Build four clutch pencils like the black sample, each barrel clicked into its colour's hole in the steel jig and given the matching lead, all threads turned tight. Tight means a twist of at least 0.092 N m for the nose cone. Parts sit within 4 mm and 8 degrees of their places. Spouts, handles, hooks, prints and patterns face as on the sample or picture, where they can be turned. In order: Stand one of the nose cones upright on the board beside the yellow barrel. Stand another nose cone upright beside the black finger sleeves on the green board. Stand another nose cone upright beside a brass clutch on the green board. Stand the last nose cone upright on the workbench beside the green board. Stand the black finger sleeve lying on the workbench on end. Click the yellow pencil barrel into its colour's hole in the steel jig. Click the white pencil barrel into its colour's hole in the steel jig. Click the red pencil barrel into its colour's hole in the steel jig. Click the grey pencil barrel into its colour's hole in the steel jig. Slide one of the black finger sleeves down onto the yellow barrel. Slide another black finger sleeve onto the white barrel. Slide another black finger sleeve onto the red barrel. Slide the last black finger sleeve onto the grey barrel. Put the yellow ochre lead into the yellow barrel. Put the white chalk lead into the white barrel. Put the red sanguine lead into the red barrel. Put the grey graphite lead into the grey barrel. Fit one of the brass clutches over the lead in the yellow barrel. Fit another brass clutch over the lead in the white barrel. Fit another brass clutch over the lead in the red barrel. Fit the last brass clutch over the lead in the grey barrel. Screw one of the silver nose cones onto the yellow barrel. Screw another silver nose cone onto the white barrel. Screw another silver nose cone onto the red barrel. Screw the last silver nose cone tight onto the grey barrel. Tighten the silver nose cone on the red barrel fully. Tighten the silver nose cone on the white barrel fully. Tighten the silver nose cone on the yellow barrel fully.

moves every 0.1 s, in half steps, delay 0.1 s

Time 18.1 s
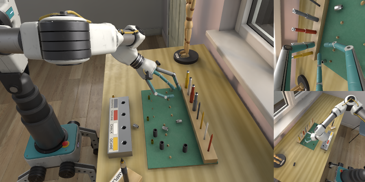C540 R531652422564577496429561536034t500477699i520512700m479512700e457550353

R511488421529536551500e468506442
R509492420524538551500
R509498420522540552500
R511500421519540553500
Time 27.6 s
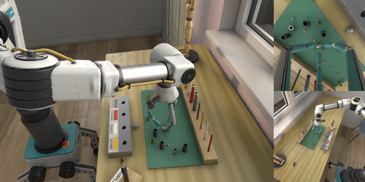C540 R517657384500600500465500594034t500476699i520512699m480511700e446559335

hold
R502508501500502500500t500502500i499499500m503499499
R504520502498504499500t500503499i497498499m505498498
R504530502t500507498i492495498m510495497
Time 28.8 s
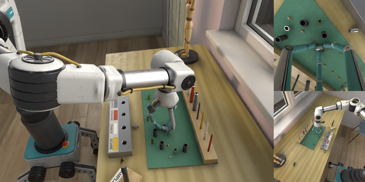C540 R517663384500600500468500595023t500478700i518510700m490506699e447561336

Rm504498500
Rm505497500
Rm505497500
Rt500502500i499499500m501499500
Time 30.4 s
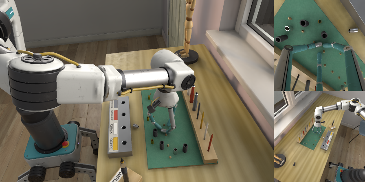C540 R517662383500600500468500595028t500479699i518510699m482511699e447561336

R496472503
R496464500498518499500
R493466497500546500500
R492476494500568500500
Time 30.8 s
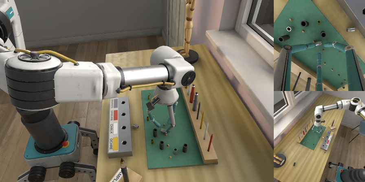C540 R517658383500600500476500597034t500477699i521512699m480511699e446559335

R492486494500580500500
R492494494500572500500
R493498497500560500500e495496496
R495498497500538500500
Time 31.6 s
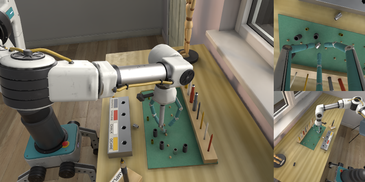C540 R516657382500600500526500597034t500477699i521512699m480511699e445558334

R497506496498492499500i499500500m501500500
R497516492498486499500t500501500i497499500m502499500
R497526492500486500500t500506499i492495498m508496498
R498530495t500501500i499499500m501500500
R498520499t500504499i495497498m505497498
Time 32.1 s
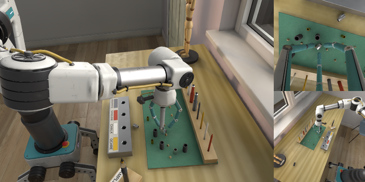C540 R516660381500600500520500598025t500480699i516509699m484509698e445560334

Rt500499501i503501501m498501501
hold
Rt500500501i500500501m499500501
Rt500505500i497498500m503498500
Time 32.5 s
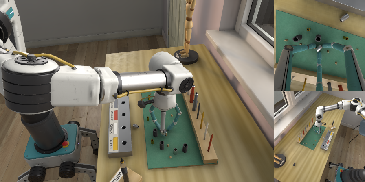C540 R516662381500600500519500598027t500480700i517510699m483510699e445560334

Ri496498500m503498500
Rt500505500i496498500m503498500
Rt500505500i500501500m499501500
Rt500505500
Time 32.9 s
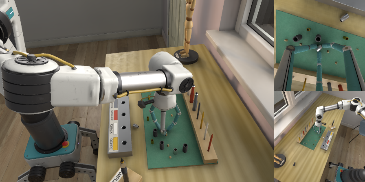C540 R516662381500600500519500598020t500485700i515508700m485508699e445560334

Rt500503498i495497498m505497498
Rt500503498i491495497m510494497
Rt500500499i494496499m508495498
Rt500502500i496499500m508496498
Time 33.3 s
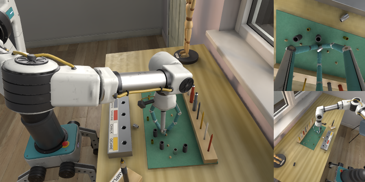C540 R516662380500600500519500598016t500487699i512506698m485508699e445560334

Ri498500500
Rt500504499i496500499m507496498
hold
Rm507495498
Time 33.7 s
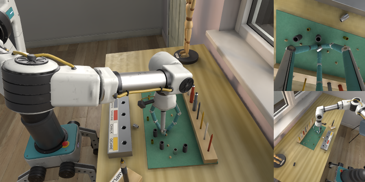C540 R516662381500600500519500598016t500487699i512507699m486508699e445560334

hold
R497488505
R497474512504502500500
R493460530514508502500
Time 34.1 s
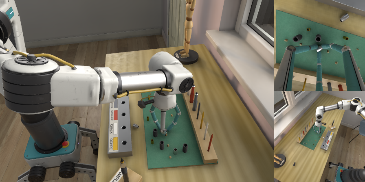C540 R516662381500600500519500598016t500487699i512507699m485508699e445560334

R484454552529518509500
R479458572540524514500
R477468585547528518500
R477476591550528521500i497500499m508494497
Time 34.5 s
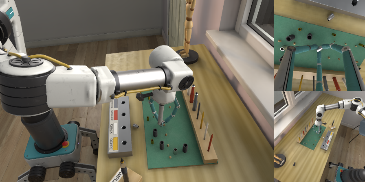C540 R513655390496599516529486595016t500487699i512507699m485508699e443562332

R476482593551530522500
R476486593550530526500i496499499m509494497
R475490594550528526500t499505498i495498498m510494496
R477494595550526530500i494498498m511493496e500552504
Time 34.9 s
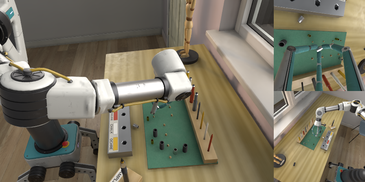C540 R509652407488589544547466581016t500487699i511508699m485507699e442569331

R476500597550524530500i495498498m511494496
R477506595549524532500t499505499m510494497
R474514596548522534500t499505499m509494497
R475524594545520535500
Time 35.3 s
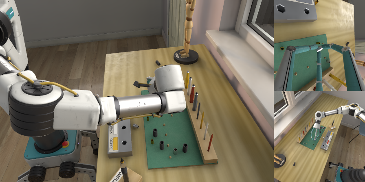C540 R505651425482571568564456563015t500487699i511507698m485508699e443578332

R477542591544518534500
R481552573535514528500
R485554550524510520500
R492544527513506510500t499505498i496498499m510494496
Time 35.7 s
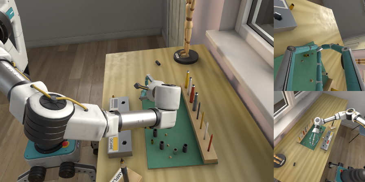C540 R502657439477549584578457546015t500487699i510507698m485507699e443591337

R494530513
R497516505
R496506503
hold
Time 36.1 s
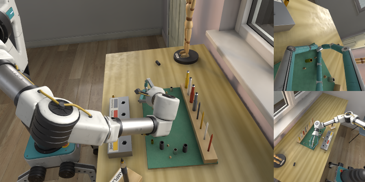C540 R501661442477545586580458543015t500487699i511507699m486508699e443595339

hold
hold
Rm507492498
Rt500504499i497499499m505494498
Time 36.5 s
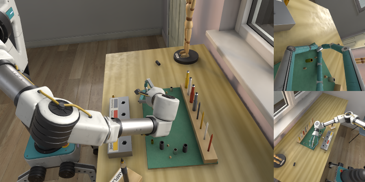C540 R501662442478545586580458543014t500487699i511507699m487509699e443595339

Rt500501500i499500500m502498500
R498498504t500499500i501500500m499500500
Rt500499500i501501500m499501500
Rt500498500i501501500m498501500
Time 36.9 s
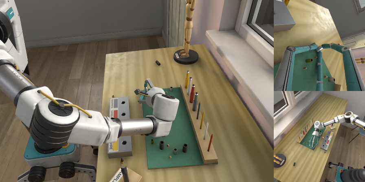C540 R501662442478545586580458543016t500486699i513507699m487510699e443595339

Rt500498500i502502500m497501500
Rt500493500i505504500m493502500
Ri505503500m491503501
Rt500494500i504502500m490503501
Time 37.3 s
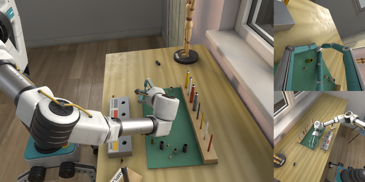C540 R501662442478545586580458543024t500482699i516510699m485511698e443595339

Rt500496501m490502502
Rt500496501m490501501
R497500501t500496501i501500500m489501502
R497498501t500496501
Rm489500502
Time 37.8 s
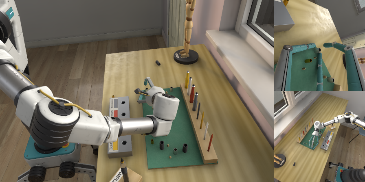C540 R501661442478545586580458543031t500478699i519511699m482513698e443595339

R498496499t500498501m494499502
R498482499t500503499i496498499m501497500
R498464495498498499500t500508498i491495498m507494498
R492448474487494496500t500501499i501501500m501499500
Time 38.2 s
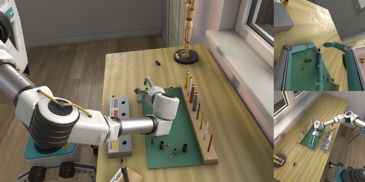C540 R501660442478545586580458543031t500478699i518510699m480511699e443594338

R486442451474488490500t500500501i501501501m500500501
R481452429462482486500t500502502i500500502m501500502
R479464419458478486500t500503501i497498501
R479476415455476487500t500502499i498499499m503499499
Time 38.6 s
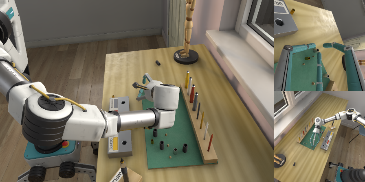C540 R499653433475558577574460554024t500482700i516509700m483510700e442582333

R480484413454474489500t500501500i499500500m502499500
R480488413453474491500t500501500
R480492413453472491500e511440505
R480494413452472493500
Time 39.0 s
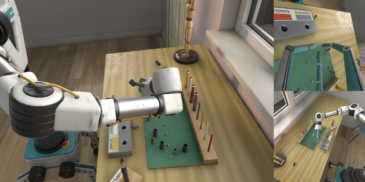C540 R495652417470577556563472572020t500483700i514509700m486508700e443572331

R479496415454470494500
R479498415454470498500
R480500415454468498500
R481502418455470501500
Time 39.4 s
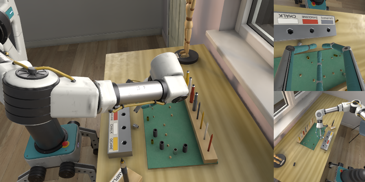C540 R492653401465589529549491587020t500483700i514509700m486508700e444564333

R480506422457470502500
R482510436465476503500
R486512451472480502500
R491508472
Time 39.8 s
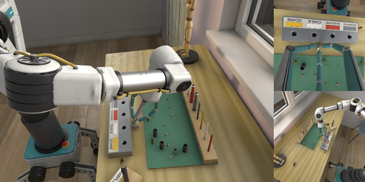C540 R489654387462592503535511593020t500483700i514509700m486508700e446560335

hold
hold
hold
hold
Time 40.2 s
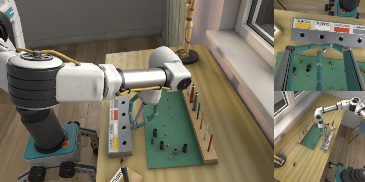C540 R488655383462592497532516594020t500483700i514509700m486508700e447560336

R496504503t500506500i495497500m505497500
R496510503
R496516503499500497500t500506500i495497500m505497500
R499516502t500506500i495497500m505497500
R499516502t500506500i495497500m505497500
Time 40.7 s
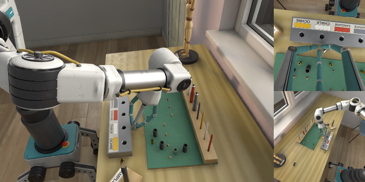C540 R488657383462592497532516594008t500490700i509506700m491505700e447561336

R497516501501500498500t500506500i495497500m505497500
R497518501501500498500t500501499i499499499m502499499
R497516501t500506498i493495497m508495497
R497516501499500497500
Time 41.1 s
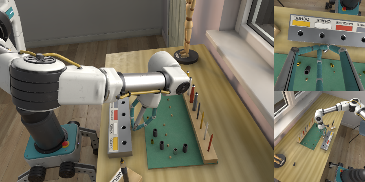C540 R488661383463593497532515594000t500494700i506504700m494503700e447562336

R498514504500500496500i493496498
R498510510500500491500
R497504516502500487500
R496498522501500483500
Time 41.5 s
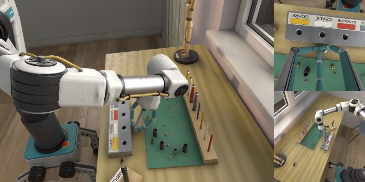C540 R488663384466594497532515594000t500495700i505503700m495503700e446563335

R494496526501500480500e487486485
R496494527501500479500
R495496529501500479500
R496496527502498481500
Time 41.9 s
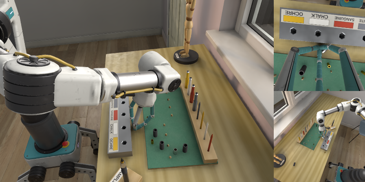C540 R489664388476597498533510594000t500495700i505503700m495503700e444560333

R496496527503494484500
R497496525502488490500
R500496524504482495500
R500498524504478500500m506497497
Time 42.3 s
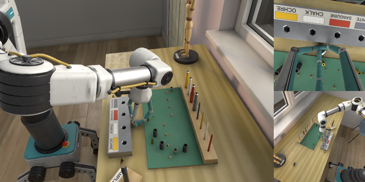C540 R489663392484599498530506595000t500495700i505503700m495503700e444559332

R500498522504476502500t500505498
R499498521503476504500
R499498521503474504500
R498498523505474504500
